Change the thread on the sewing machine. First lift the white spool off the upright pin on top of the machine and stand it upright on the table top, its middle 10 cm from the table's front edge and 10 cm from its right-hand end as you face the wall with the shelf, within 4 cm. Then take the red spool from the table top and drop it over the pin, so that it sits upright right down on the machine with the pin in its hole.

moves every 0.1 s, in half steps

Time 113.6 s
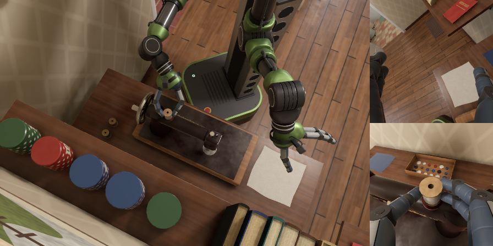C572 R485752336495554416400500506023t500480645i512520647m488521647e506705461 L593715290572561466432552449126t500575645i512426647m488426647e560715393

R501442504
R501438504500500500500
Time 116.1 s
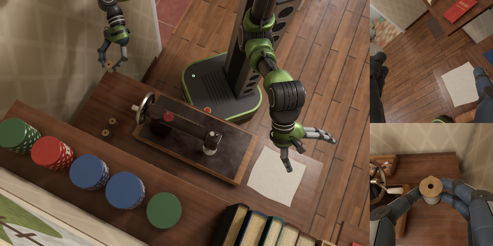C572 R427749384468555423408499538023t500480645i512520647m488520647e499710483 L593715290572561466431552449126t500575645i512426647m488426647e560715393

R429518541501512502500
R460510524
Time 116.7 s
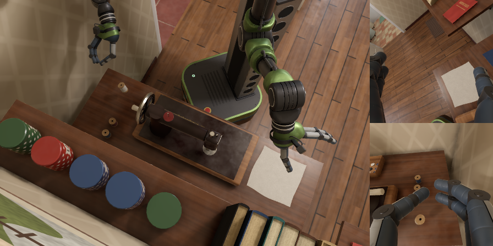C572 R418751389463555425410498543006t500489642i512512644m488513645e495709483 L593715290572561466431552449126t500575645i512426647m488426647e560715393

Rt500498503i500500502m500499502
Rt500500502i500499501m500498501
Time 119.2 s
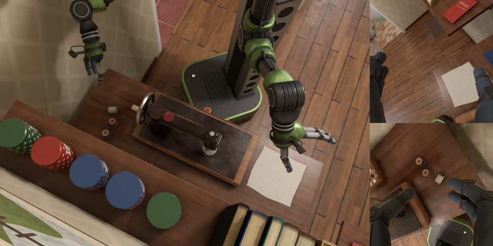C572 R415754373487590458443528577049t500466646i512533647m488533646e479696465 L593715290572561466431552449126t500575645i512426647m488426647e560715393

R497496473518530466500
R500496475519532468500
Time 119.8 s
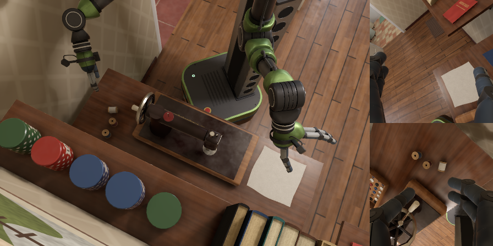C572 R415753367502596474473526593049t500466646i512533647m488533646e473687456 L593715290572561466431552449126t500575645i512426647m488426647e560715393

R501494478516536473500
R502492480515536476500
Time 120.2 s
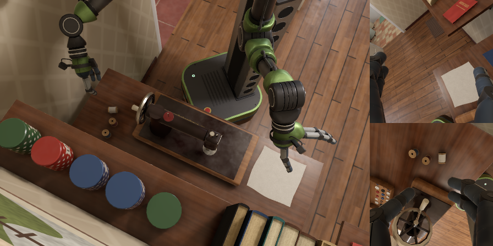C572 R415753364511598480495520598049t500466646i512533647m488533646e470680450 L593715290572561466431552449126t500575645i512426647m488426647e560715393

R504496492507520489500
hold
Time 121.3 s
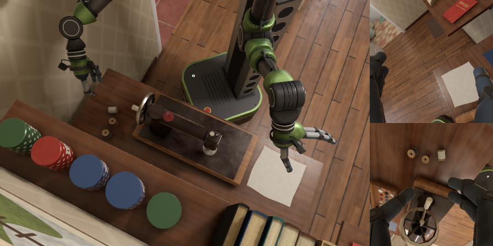C572 R415753363513598482502518598049t500466646i512533647m488533646e469677448 L593715290572561466431552449126t500575645i512426647m488426647e560715393

R501514504e497514499 L501516504e499518498
R503528503e497528499 L501530504e499532498
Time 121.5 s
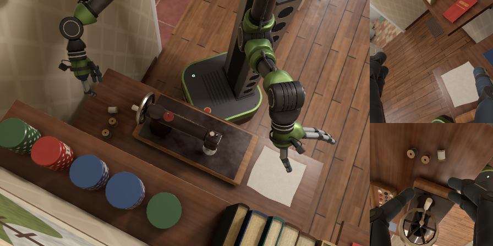C572 R415754363513598482502518598049t500466646i512533647m488533646e469678448 L593717290572561466431552449126t500575645i512426647m488426647e560716393

R503540503e497540499 L501542504e499544498
R503554503e497544497 L501554502e500552500
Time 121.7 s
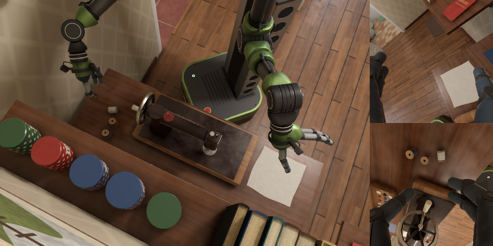C572 R415758363513598482502518598049t500466646i512533647m488533646e469681448 L593720290572561466431552449126t500575645i512426647m488426647e560719393

R501566504e492542494 L501566502e499556504
R501564504e494544494 L503564501e499558504
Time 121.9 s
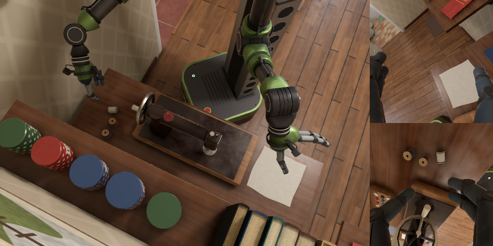C572 R415763363513598482502518598049t500466646i512533647m488533646e469685448 L593726290572561466432552449126t500575645i512426647m488426647e560723393

R501558504e494548496 L503560503e501556502
R501554504e497550497 L503554503e500556500
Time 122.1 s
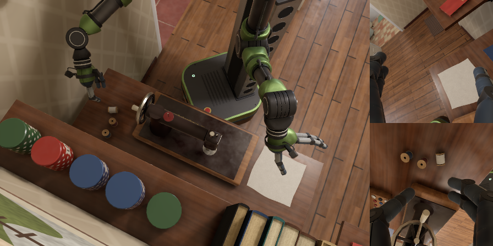C572 R415768363513598482502518598049t500466646i512533647m488533646e468689448 L593731290572561466432552449126t500575645i512426647m488426647e560727394

R503554503e497550497 L501556504e500556500
R503552503e497552499 L501554504e499556498
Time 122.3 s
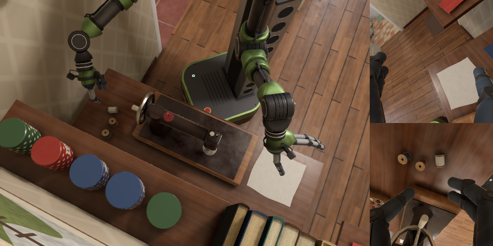C572 R415773363513598482502518598049t500466646i512533647m488533646e468693448 L593735290572561466432552449126t500575645i512426647m488426647e560732394

R503554503e497552497 L501554502e499556498
R501552504e497552499 L501552502e499556498
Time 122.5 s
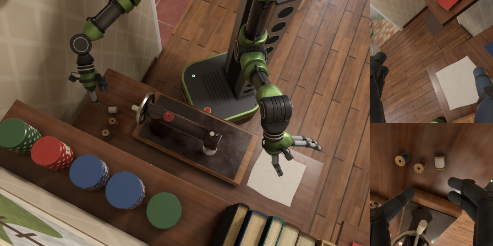C572 R415777363513598482502518598049t500466646i512533647m488533646e468698447 L593740290572561466432552449126t500575645i512426647m488426647e560736394

R501554504e497550497 L501554502e499556498
R501550504e497552499 L501552504e499556498
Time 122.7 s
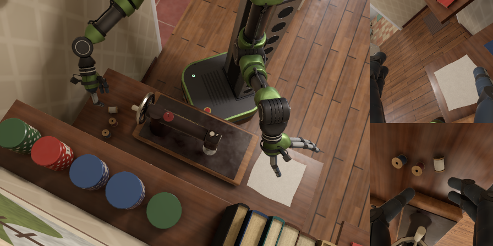C572 R415781363513598482502518598049t500466646i512533647m488533646e468702447 L593744290572561466432552449126t500575645i512426647m488426647e560741394

R503552503e497552499 L501554504e499556498
R503554503e497552499 L501554504e499556498
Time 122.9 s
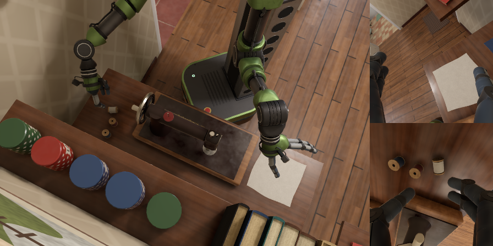C572 R415786363513598482502518598049t500466646i512533647m488533646e468706448 L593748290572561466432552449126t500575645i512426647m488426647e560745394

R503554503e497552499 L503554503e499556498
R501552504e497552499 L503552501e499556498
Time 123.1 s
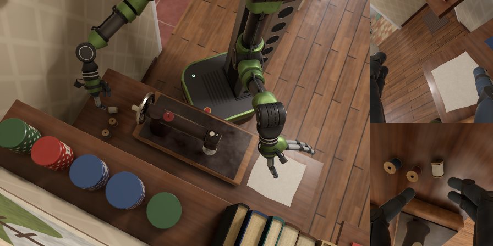C572 R415790363513598482502518598049t500466646i512533647m488533646e468711447 L593753290572561466432552449126t500575645i512426647m488426647e560750394

R501552504e497550499 L503552501e499556498
R501552504e497552499 L501552502e499556498
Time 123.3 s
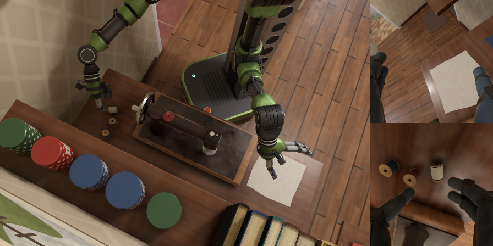C572 R415795363513598482502518598049t500466646i512533647m488533646e468715448 L593757290572561466432552449126t500575645i512426647m488426647e560754394

R501552504e497552499 L501552504e499556498
R503552503e497552499 L501554504e499556498
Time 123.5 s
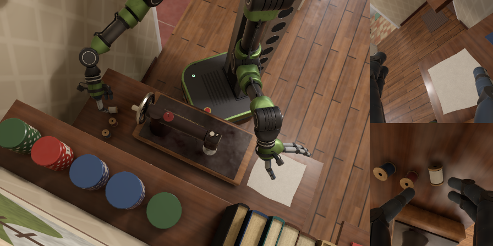C572 R415799363513598482502518598049t500466646i512533647m488533646e468719448 L593761290572561466432552449126t500575645i512426647m488426647e560758394

R503548503e500554500 L501550504e501556496
R503540503e503560503 L501542502e499556492
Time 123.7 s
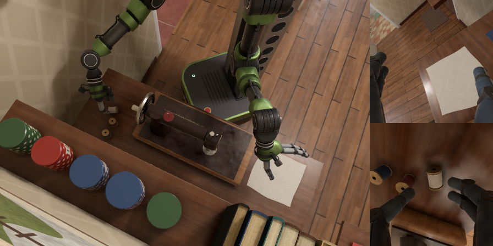C572 R415803363513598482502518598049t500466646i512533647m488533646e468724448 L593766290572561466432552449126t500575645i512426647m488426647e560763394

R503528501e503548503 L501528502e501544491
R501514502
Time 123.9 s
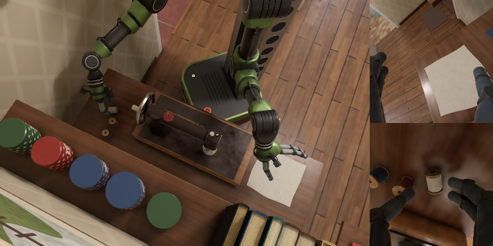C572 R415805363513598482502518598049t500466646i512533647m488533646e469729448 L593768290572561466432552449126t500575645i512426647m488426647e560767393

hold
hold
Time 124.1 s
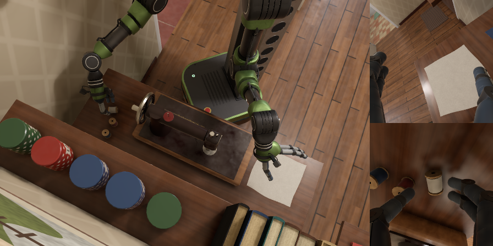C572 R415806363513598482502518598049t500466646i512533647m488533646e469731448 L593768290572561466431552449126t500575645i512426647m488426647e560768393

hold
R503500503 L501502504
R503510503e497508499 L501512502e500512500
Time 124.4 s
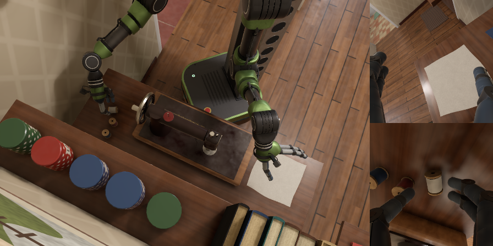C572 R415806363513598482502518598049t500466646i512533647m488533646e469730448 L593768290572561466431552449126t500575645i512426647m488426647e560768393

R503524503e497524499 L501526502e500526500
R503538503e497538499 L501538502e499540498
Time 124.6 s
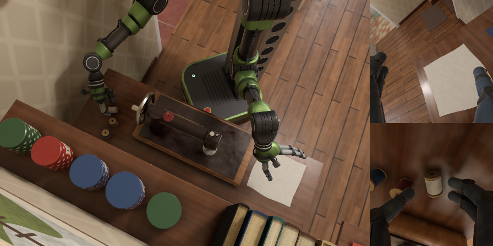C572 R415808363513598482502518598049t500466646i512533647m488533646e469732448 L593771290572561466431552449126t500575645i512426647m488426647e560769393

R501538502e497540499 L501538504e499542498
R501526502e497528499 L501526504e499532498
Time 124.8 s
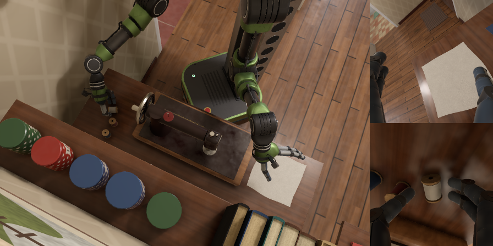C572 R415812363513598482502518598049t500466646i512533647m488533646e469735448 L593774290572561466432552449126t500575645i512426647m488426647e560773393

hold
L503504501
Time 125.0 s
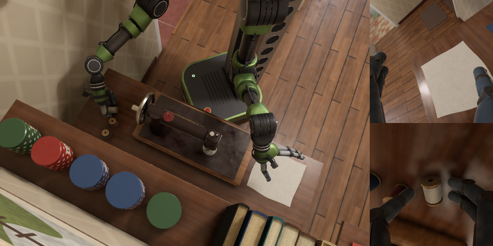C572 R415812363513598482502518598049t500466646i512533647m488533646e469737448 L593775290572561466432552449126t500575645i512426647m488426647e560775393

hold
hold
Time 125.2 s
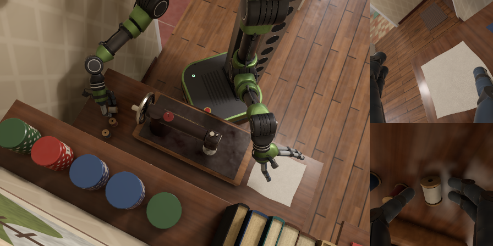C572 R415812363513598482502518598049t500466646i512533647m488533646e469737448 L593775290572561466431552449126t500575645i512426647m488426647e560775393

hold
hold
R503502503500498500500t500502500i500499500m500499500
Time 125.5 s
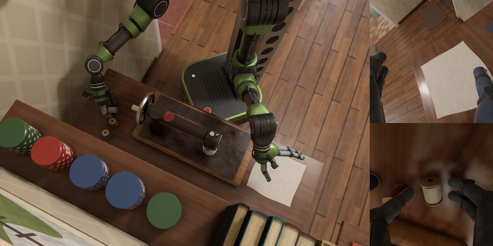C572 R415813363513598482502518598049t500466646i512533647m488533646e469737448 L593775290572561466432552449126t500575645i512426647m488426647e560775393

R505506503500496500500t500504499i500497499m500497500
R507510502500494500500t500503500i500496500 L501498504
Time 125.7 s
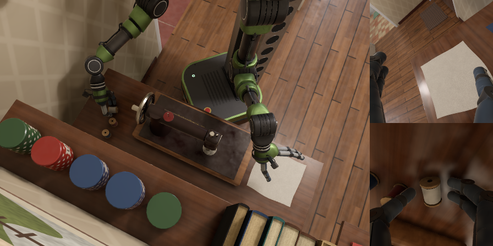C572 R416813363513598482501518598045t500469645i512531646m488531646e469737448 L593775290572561466431552449126t500575645i512426647m488426647e560775393

R506510500500494500500t500502500i500498500m500498500
R505508503500494500500t500505499i500496499m500496499
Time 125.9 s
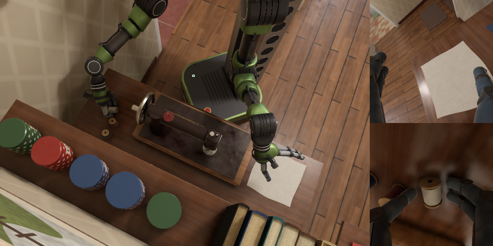C572 R416814363513598483499518598043t500470645i512530646m488530646e468735447 L593775290572561466431552449126t500575645i512426647m488426647e560775393

Rt500501500i500499500m500499500
R503502503t500504499i500497500m500497500
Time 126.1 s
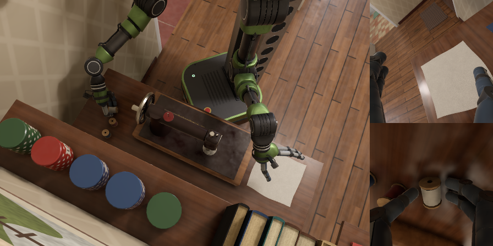C572 R416814363513598483498517598040t500472645i512528646m488529646e467734446 L593775290572561466431552449126t500575645i512426647m488426647e560775393

Rt500505499i500496500m500496500
Rt500507498i500494499m500494499
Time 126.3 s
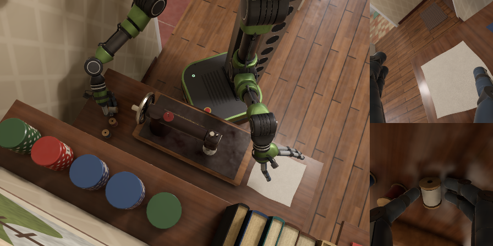C572 R416814363513598483498517598034t500475644i512526646m488526646e467734446 L593775290572561466431552449126t500575645i512426647m488426647e560775393

Rt500507499i500494499m500494499
Rt500506499i500494499m500495499
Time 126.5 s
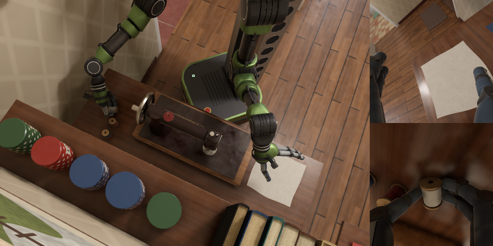C572 R416815363514598483498517598027t500478644i512523645m488523646e467733446 L593775290572561466432552449126t500575645i512426647m488426647e560775393

Rm500495500
Rt500505499i500495500m500495499
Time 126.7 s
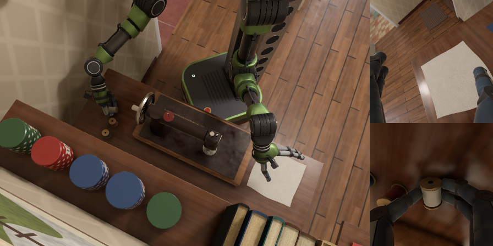C572 R416815363514598483498518598026t500479644i512522645m488522646e467734446 L593775290572561466431552449126t500575645i512426647m488426647e560775393

R503496503
R503490503
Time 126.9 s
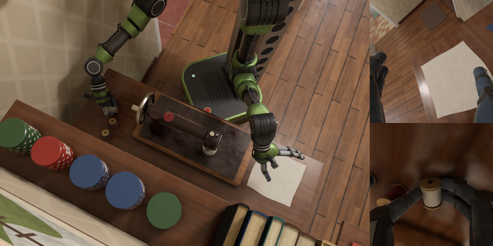C572 R416815363514598483498518598026t500479644i512521646m488522646e467734446 L593775290572561466432552449126t500575645i512426647m488426647e560775393

R504482505t500506499
R505470509
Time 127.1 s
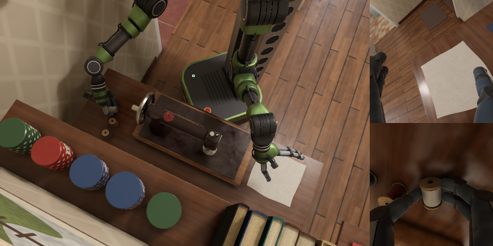C572 R416813363514598483498518598025t500479644i512521646m488522646e468735447 L593775290572561466432552449126t500575645i512426647m488426647e560775393

R508460516i500495499m500495499
R508462518t500506498
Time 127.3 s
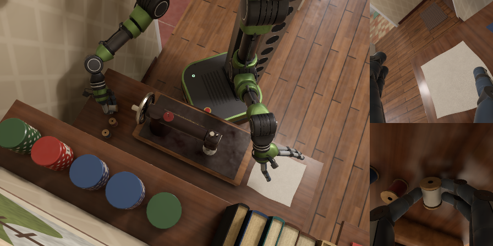C572 R417810364513598483498518598025t500479644i512521646m488522646e469738449 L593775290572561466432552449126t500575645i512426647m488426647e560775393

R508468518
R506480513
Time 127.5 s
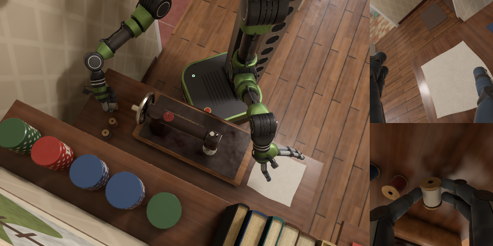C572 R417808365513598483498518598025t500479644i512521646m488522646e471742451 L593775290572561466432552449126t500575645i512426647m488426647e560775393

R504488507
hold
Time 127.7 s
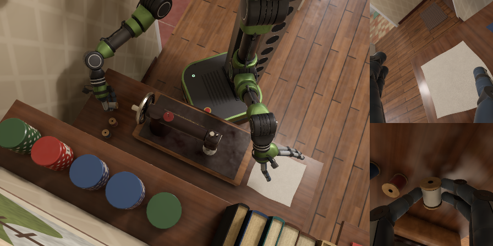C572 R417807366514598483498518598025t500479644i512521646m488522646e472743451 L593775290572561466432552449126t500575645i512426647m488426647e560775393

hold
hold
R502496506497498505500
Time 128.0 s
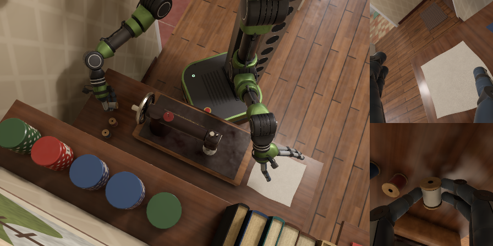C572 R417807366514598483498518598025t500479644i512521646m488522646e472743451 L593775290572561466431552449126t500575645i512426647m488426647e560775393

R503496509495494510500
R503494516490490520500
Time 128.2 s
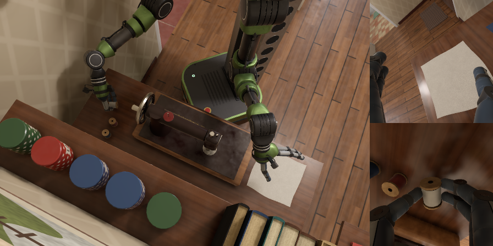C572 R418807366511598482496519598025t500479644i512521646m488522646e473744452 L593775290572561466432552449126t500575645i512426647m488426647e560775393

R504492520484486529500
R506492525482484535500
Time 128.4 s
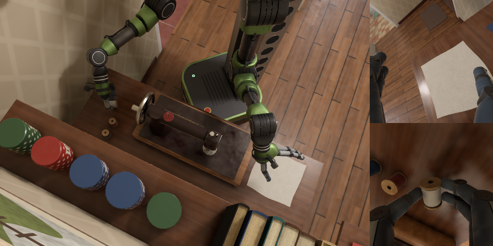C572 R418807367504597478490523597025t500479644i512521646m488522646e476748455 L593775290572561466432552449126t500575645i512426647m488426647e560775393

R507492527480482541500
R505492528480480541500
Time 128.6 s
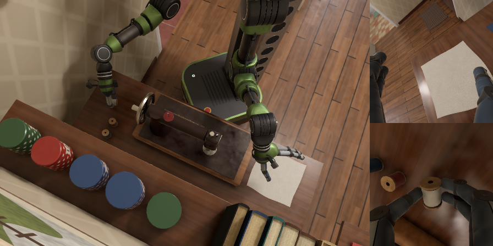C572 R418806369494596473483526595025t500479644i512521646m488522646e480754460 L593775290572561466432552449126t500575645i512426647m488426647e560775393

R505494528479480543500
R505496528480480541500
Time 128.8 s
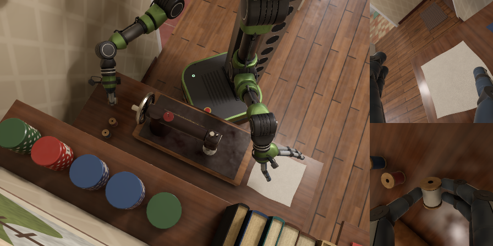C572 R418805371485593466474529592025t500479644i512521646m488522646e484758464 L593775290572561466432552449126t500575645i512426647m488426647e560775393

R506498530479480543500
R506498530479480543500
